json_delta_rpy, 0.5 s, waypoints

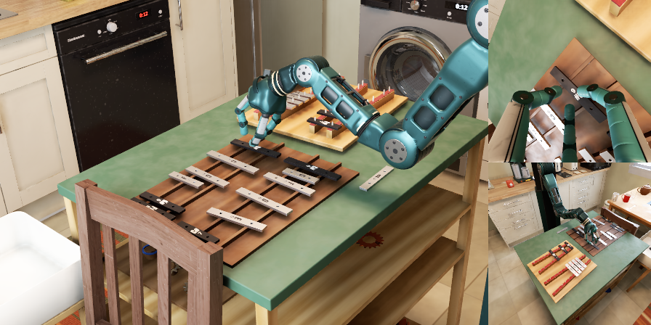R 583 248 57, 31 22 -93, -75 -55 -38, 30, tips 0 -23 153, 20 12 153, -20 12 152. Base. Camera -758 879 802, 80 -36 -48, -43 -90 -5

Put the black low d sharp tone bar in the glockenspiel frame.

{"arm": {"position": {"x": 0.0, "y": 0.3, "z": -19.2}, "rotation": {"roll": -0.1, "pitch": 0.5, "yaw": 3.0}, "grip": 0.21, "thumb": {"thumb_x": 0.0, "thumb_y": -0.4, "thumb_z": 0.3}, "index": {"index_x": 0.1, "index_y": 0.2, "index_z": -0.2}, "middle": {"middle_x": -0.6, "middle_y": 0.4, "middle_z": 0.1}}, "base": {"forward": 0.1, "left": 0.0, "turn_left": 0.0}}
